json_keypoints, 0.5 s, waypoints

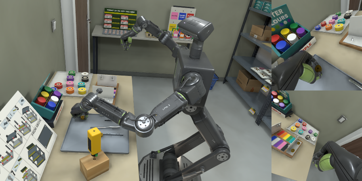R 449 -325 1121, -1 1 -100, 100 1 -1, 0, tips 15 39 124, 17 50 125, 7 44 69, -10 41 61, -21 40 55. L 616 201 871, -9 -23 -97, -93 37 0, 10, tips 15 -29 124, 16 -65 125, 6 -44 71, -10 -40 63, -21 -39 57. Base. Camera 303 1178 1652, 2 -87 -50, -99 -8 9
{"right": {"points": [450.7, -325.7, 1240.7, 439.4, -325.0, 1120.9, 459.4, -324.8, 1120.6], "thumb": [14.6, 38.7, 123.6], "index": [17.4, 49.7, 125.1], "middle": [6.5, 43.9, 68.6], "ring": [-9.6, 41.4, 61.0], "little": [-20.9, 39.7, 55.2]}, "left": {"points": [627.1, 228.8, 986.8, 602.3, 206.8, 870.5, 630.2, 195.6, 870.6], "thumb": [15.3, -29.5, 124.2], "index": [15.7, -65.4, 125.2], "middle": [6.3, -43.6, 71.2], "ring": [-9.7, -40.0, 63.5], "little": [-20.8, -39.3, 57.0]}, "base": [0.0, 0.0, 0.000]}

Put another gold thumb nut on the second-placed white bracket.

{"right": {"points": [449.7, -325.3, 1241.0, 438.3, -324.6, 1121.1, 458.3, -324.4, 1120.9], "thumb": [15.4, 43.3, 122.1], "index": [18.4, 49.7, 124.7], "middle": [6.5, 43.9, 68.5], "ring": [-9.7, 40.9, 61.5], "little": [-21.1, 39.6, 55.5]}, "left": {"points": [617.2, 169.9, 1016.8, 601.2, 142.7, 900.5, 620.8, 138.5, 900.6], "thumb": [16.7, -42.4, 120.6], "index": [17.3, -51.4, 121.1], "middle": [6.4, -43.7, 65.4], "ring": [-9.6, -39.9, 58.0], "little": [-21.1, -40.6, 53.0]}, "base": [0.2, 0.1, 0.001]}
